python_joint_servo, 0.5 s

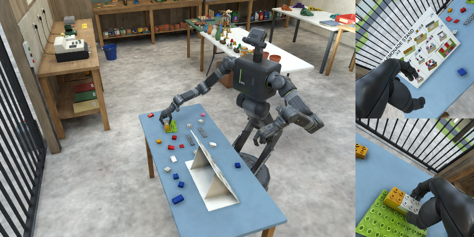R joints 17 35 -15 87 11 -67 47, 512 -405 43, 3 1 -100, 85 -53 2, 30, tips 15 23 124, 24 68 126, 6 68 125, -10 42 56, -22 42 51. L joints 24 63 7 102 83 -90 -21, 423 423 312, 0 0 -100, -82 57 0, 47, tips 15 -15 124, 24 -78 125, 7 -77 125, -10 -40 66, -21 -39 59. Torso joints 336. Base. Camera 1476 1058 1260, -49 -67 -56, -79 61 -3
right.servo_j([0.302, 0.614, -0.258, 1.524, 0.199, -1.169, 0.821])
right.gripper.move(0.030)
right.move_thumb(0.015, 0.023, 0.124)
right.move_index(0.024, 0.068, 0.126)
right.move_middle(0.006, 0.068, 0.125)
right.move_ring(-0.010, 0.042, 0.056)
right.move_little(-0.022, 0.042, 0.051)
left.servo_j([0.411, 1.092, 0.119, 1.776, 1.442, -1.568, -0.373])
left.gripper.move(0.047)
left.move_thumb(0.015, -0.015, 0.124)
left.move_index(0.024, -0.078, 0.125)
left.move_middle(0.007, -0.077, 0.125)
left.move_ring(-0.010, -0.040, 0.066)
left.move_little(-0.021, -0.039, 0.059)
torso.move(0.336)
base.move(0.000, 0.000, 0.000)

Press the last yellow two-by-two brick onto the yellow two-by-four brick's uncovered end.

right.servo_j([0.333, 0.648, -0.245, 1.596, 0.258, -1.246, 0.775])
right.gripper.move(0.048)
right.move_thumb(0.015, 0.014, 0.124)
right.move_index(0.023, 0.078, 0.125)
right.move_middle(0.006, 0.078, 0.125)
right.move_ring(-0.010, 0.041, 0.062)
right.move_little(-0.021, 0.039, 0.056)
left.move_index(0.024, -0.077, 0.125)
left.move_middle(0.006, -0.077, 0.125)
base.move(0.000, 0.000, 0.001)
